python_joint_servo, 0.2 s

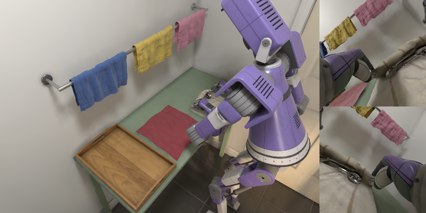R joints -15 15 8 107 4 13 14, 385 -290 38, 77 -1 -64, 64 -1 77, 0, tips 16 40 122, 17 55 124, 7 45 63, -10 43 56. L joints 49 9 -103 91 -58 -96 104, 387 -77 39, 77 -1 -64, -64 1 -77, 0, tips 16 -40 123, 16 -55 124, 7 -45 63, -10 -44 56. Torso joints 482. Base. Camera -116 832 972, 49 -55 -68, -76 -65 -2
right.servo_j([-0.262, 0.263, 0.148, 1.866, 0.063, 0.230, 0.240])
right.gripper.move(0.000)
right.move_thumb(0.016, 0.040, 0.122)
right.move_index(0.017, 0.055, 0.124)
right.move_middle(0.007, 0.045, 0.063)
right.move_ring(-0.010, 0.043, 0.056)
left.servo_j([0.854, 0.157, -1.803, 1.585, -1.009, -1.680, 1.813])
left.gripper.move(0.000)
left.move_thumb(0.016, -0.040, 0.123)
left.move_index(0.016, -0.055, 0.124)
left.move_middle(0.007, -0.045, 0.063)
left.move_ring(-0.010, -0.044, 0.056)
torso.move(0.482)
base.move(0.000, 0.000, 0.000)

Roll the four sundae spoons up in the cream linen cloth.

right.servo_j([-0.274, 0.254, 0.150, 1.854, 0.060, 0.266, 0.235])
right.move_thumb(0.017, 0.048, 0.120)
right.move_index(0.018, 0.047, 0.120)
left.servo_j([0.826, 0.156, -1.797, 1.567, -1.055, -1.677, 1.818])
left.gripper.move(0.001)
left.move_thumb(0.017, -0.049, 0.120)
left.move_index(0.018, -0.046, 0.120)
left.move_middle(0.007, -0.045, 0.064)
